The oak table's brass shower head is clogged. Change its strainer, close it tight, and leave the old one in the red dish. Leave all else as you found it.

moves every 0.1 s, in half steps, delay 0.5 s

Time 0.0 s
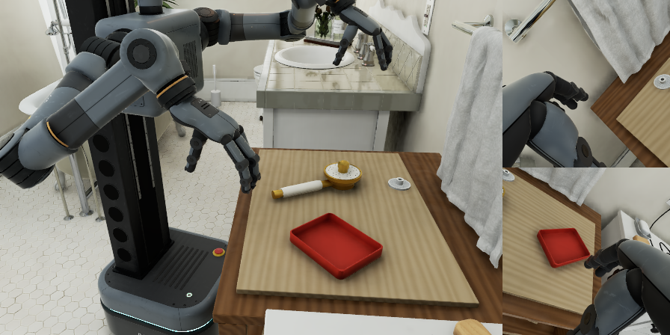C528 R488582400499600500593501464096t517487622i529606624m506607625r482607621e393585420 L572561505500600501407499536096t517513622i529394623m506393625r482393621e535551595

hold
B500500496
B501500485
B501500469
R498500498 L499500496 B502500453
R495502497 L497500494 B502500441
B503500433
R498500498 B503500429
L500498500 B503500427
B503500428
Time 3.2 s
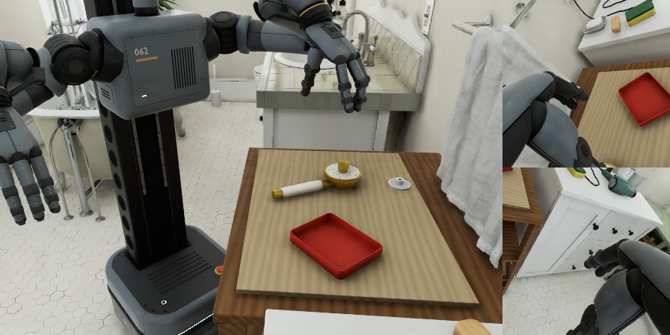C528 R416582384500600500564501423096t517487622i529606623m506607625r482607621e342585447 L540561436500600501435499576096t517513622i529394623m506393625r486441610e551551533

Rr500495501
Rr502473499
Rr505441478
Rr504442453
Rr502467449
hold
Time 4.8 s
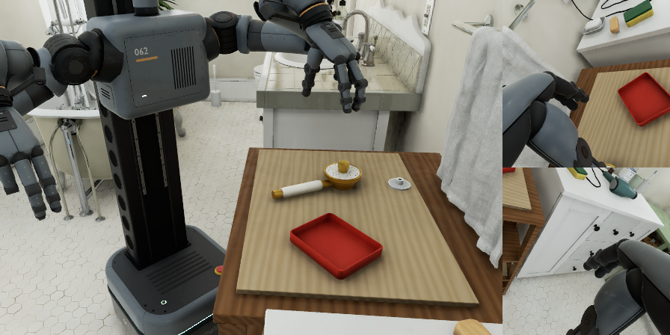C528 R417581385500600499568499426089t517494623i528599625m506600625r487540567e343585447 L540561436500600501438499578089t517506623i528401625m506400625r487460567e552551533

R548494527492464491500t501521497i499491499m500491498r500500498 L506498509500528500500t501479497i499509499m500509498r500500498
R551494529492462491500t500501500i500496500m500496500r500500501 L508496509500528500500t500499500i500504500m500504500r500499500
R551496529492462491500t499500500i500499500m500498500r500500501 L508496509500528500500t499500500i500501500m500502500r500500501
R548496527492464491500t499495501i500501500m500500501r500500501 L508496509500528500500t499504501i500499500m500500501r500500501
R548496525495464493500 L508496509500528500500
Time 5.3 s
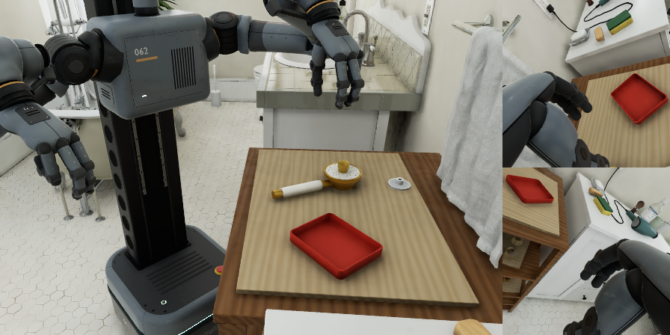C528 R430581391508600494586490451054t517511624i527581625m506581625r487540567e346588445 L541560438500600501455499589054t517489624i527419625m506419625r487460567e553552538

R548496525495462493500i500499500 L508496509500528502500i500501500
R550496525492464491500t500501500i500499500 L508496509500528502500i500501500
R550496527492464491500 L506496509500528500500
R548496527492464491500 L506496509500526500500
R548496527492462491500 L506498509500528500500
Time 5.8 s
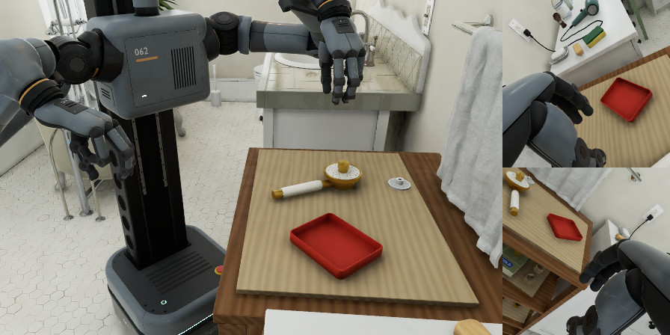C528 R444579399518598491597481484046t517516624i526578625m506578625r487540567e351589441 L543559440501600501480499598045t517484624i526422625m506422624r487460567e553554542

R548496525492464491500 L508498509500528500500
R550496525492464491500 L508496509500528500500
R550496525493464493500 L508496509500528500500
R550496525493462493500 L508496509500528500500
R548496525492464491500 L508496509500526500500
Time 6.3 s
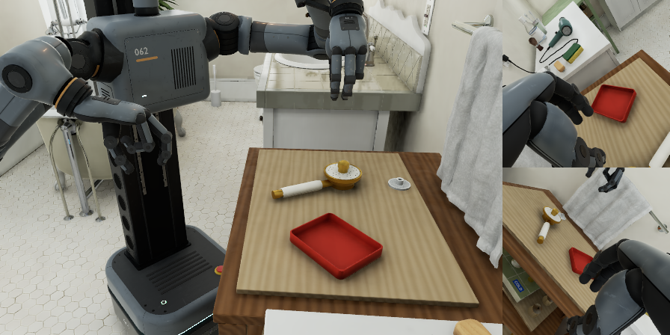C528 R458578406528596492594474520044t517516624i526577625m506577625r487540567e359589434 L545558443500600501506499600044t517483624i526423625m506423625r487460567e554554544

R548496525492464491500 L508496509500526500500
R548496525492464491500 L506496509500528500500
R550496525494464491500 L506496509500528500500
R550496525493464493500 L508496509502528500500
R550496525493462493500 L508496509502528500500
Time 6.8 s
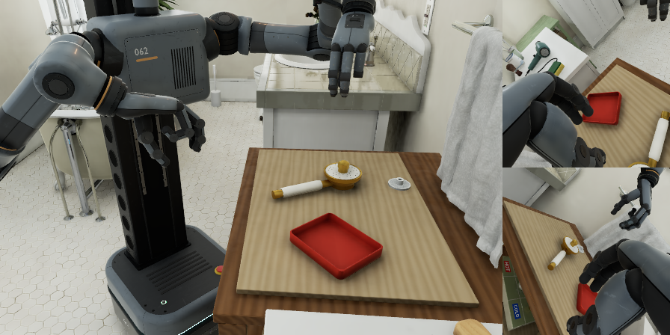C528 R472577413537593497579471554044t517516624i526577625m506577625r487540567e371589427 L547557445501600500533500594044t517483624i526423625m506423625r487460567e553555543

R550496525492462491500 L508496509500528500500
R552496524492464491500 L506498509500528500500
R550494525492464491500 L506498509500526500500
R550494525492464491500 L508496509500526500500
R550496525493464493500 L508494509500528500500
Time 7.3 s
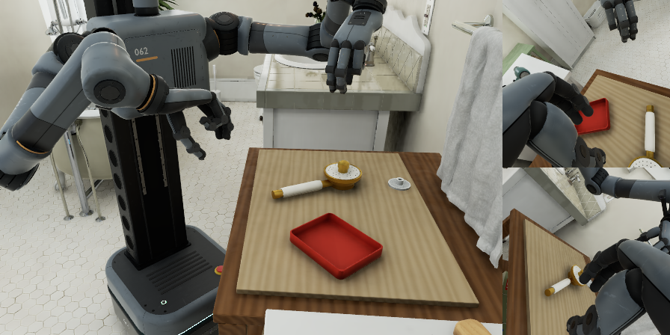C528 R486576420543590504554471579044t517516624i526577625m506577625r487540567e388587422 L549556447501600500556499583044t517483624i526423625m506423625r487460567e553554539

R552496524493464493500 L506496509502528500500
R552496524492464491500 L506496509502528500500e497480484
R552494524490464492500 L508496509500528500500e498474490
R550494525490464492500 L508496509500528500500
R550494527492464491500e565456508 L505496507500526500500e496470493
